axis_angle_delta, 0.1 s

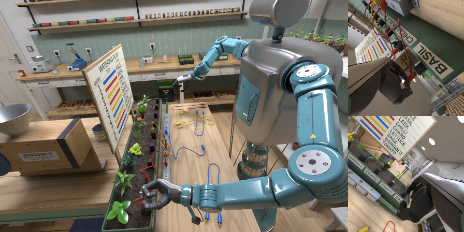R 444 -332 176, 36 0 -93, 93 0 36, 12, tips 17 28 106, 18 66 108, 6 44 74. L 611 420 151, 91 42 -1, -42 91 -2, 0, tips 17 -39 106, 19 -57 107, 6 -43 69. Base. Camera 479 717 652, 1 -84 -54, -100 3 -7

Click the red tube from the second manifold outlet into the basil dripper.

right position: 0.0 0.0 0.0; gripper: 1.2; thumb: 0.0 -0.1 0.1; index: 0.0 0.0 0.0; middle: 0.0 0.0 0.0
left position: 0.0 0.1 -0.1; gripper: 0.7; thumb: 0.1 0.8 0.1; index: -0.1 -0.6 0.0; middle: 0.0 0.0 0.5
base: 0.0 0.0 0.0
